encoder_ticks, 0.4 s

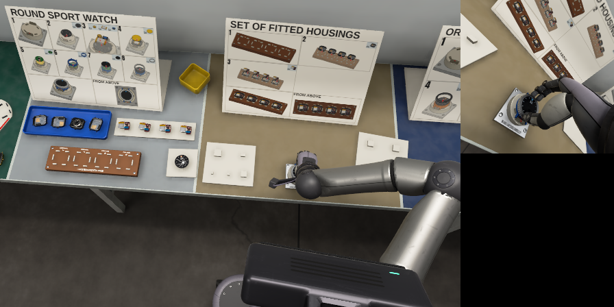R joints 119 36 44 129 52 65 -62, 443 -88 50, -1 1 -100, 97 -24 -1, 33, tips 11 17 104, 20 61 105, 4 64 104, -8 36 47. Torso joints 746. Base. Camera 65 110 1165, 36 0 -93, -3 -100 -1
3403,2461,2545,3515,2636,2792,1338,33,11,17,104,20,61,105,4,64,104,-8,36,47,746,0,0,2048

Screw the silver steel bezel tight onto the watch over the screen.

3283,2294,2680,3280,3017,3113,1814,18,15,42,97,19,52,103,4,52,101,-8,36,47,746,0,0,2048
